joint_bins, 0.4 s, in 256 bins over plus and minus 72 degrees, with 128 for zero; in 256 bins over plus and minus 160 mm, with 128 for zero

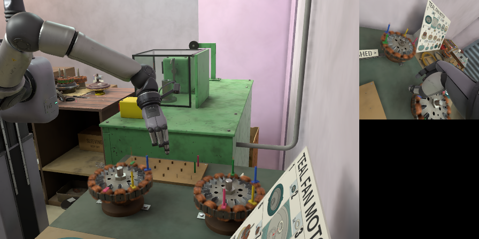R joints 136 29 27 93 93 66 -54, 573 -251 134, 17 7 -98, 28 -96 -2, 13, tips 13 21 105, 13 57 105, 5 37 62, -8 34 55. Torso joints 707. Base. Camera 712 -982 449, -13 94 -31, 99 13 -3

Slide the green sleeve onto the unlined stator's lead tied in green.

103 103 138 96 134 132 130 41 128 128 128 128 128 128 128 128 128 128 128 128 128 128 128 128
